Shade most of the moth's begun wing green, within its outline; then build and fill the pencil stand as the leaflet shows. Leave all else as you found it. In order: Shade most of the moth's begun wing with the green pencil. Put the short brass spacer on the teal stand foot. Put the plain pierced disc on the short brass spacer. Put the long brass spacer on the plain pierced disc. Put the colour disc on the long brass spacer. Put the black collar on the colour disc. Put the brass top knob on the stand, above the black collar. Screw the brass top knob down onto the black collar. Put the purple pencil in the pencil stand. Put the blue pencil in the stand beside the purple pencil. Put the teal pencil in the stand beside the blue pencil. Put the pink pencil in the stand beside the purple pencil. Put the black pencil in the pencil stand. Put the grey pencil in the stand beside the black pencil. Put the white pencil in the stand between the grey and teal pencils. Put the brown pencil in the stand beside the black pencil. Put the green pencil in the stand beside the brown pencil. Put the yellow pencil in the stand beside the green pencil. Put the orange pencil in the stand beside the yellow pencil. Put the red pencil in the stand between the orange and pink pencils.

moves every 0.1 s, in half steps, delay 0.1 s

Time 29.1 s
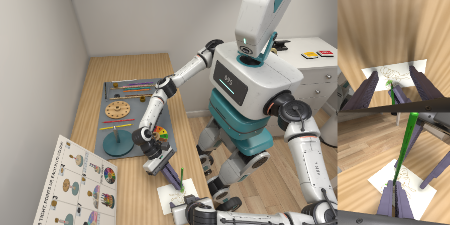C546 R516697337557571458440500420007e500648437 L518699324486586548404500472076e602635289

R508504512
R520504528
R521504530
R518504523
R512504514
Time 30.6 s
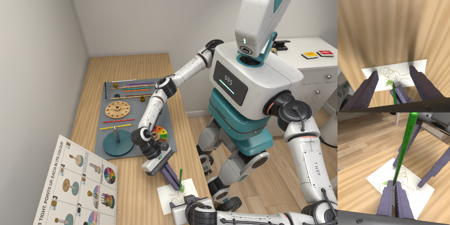C546 R516697337556571457439499421007e499649439 L518699324486586548404500472076e602635289

R520504526e495520530
R512504514
R501504504
R488504486
R476504472
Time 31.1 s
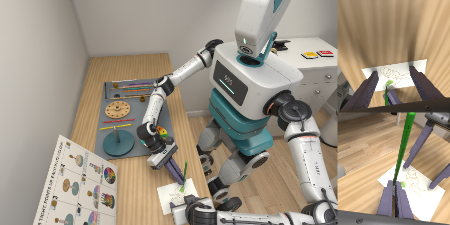C546 R519697343556571457439499421007e497652445 L518699324486586548404500472076e602635289

R473504467
R477504470
R487504484
R495504495
R508504513
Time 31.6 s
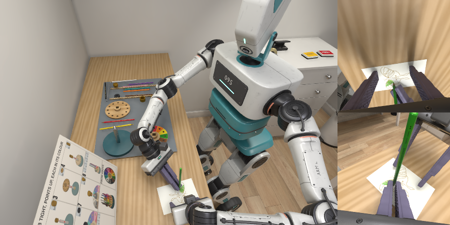C546 R515697337557570458440500420007e500648437 L518699324486586548404500472076e602635289

R519504530
R525504535
R522504526
R514504514
R501504504
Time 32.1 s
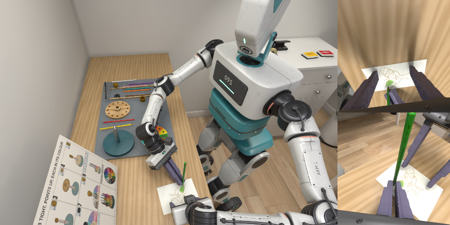C546 R519697343555571456439499421007e497652445 L518699324486586548404500472076e602635289

R488504486
R475504469
R471504465
R478504472
R487504484
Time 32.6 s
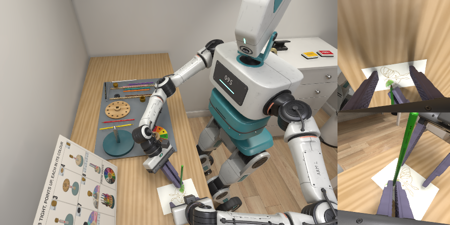C546 R516697339557570458440500420007e499649439 L518699324486586548404500472076e602635289

R495504495
R508504513
R521504530
R525504535
R522504528
